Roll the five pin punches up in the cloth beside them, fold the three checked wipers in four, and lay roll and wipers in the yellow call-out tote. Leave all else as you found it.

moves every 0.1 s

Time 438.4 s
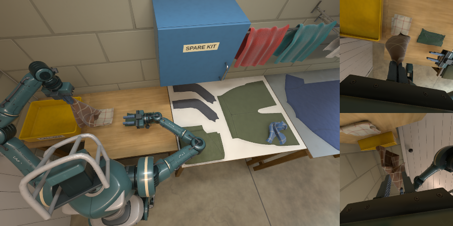C560 R427723358400504492508500400030e541718316 L375669358500600500600500507002e331647305

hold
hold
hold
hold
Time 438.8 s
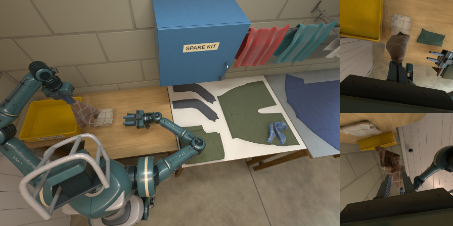C560 R427723358400504492508500400030e541718316 L375669358500600500600500507002e331647305

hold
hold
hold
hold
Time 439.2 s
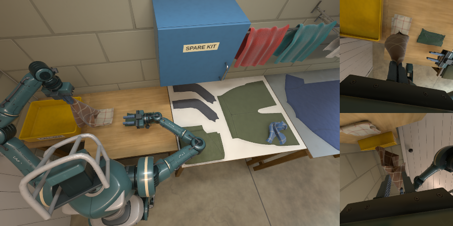C560 R427723358400504492508500400030e541718316 L375669358500600500600500507002e331647305

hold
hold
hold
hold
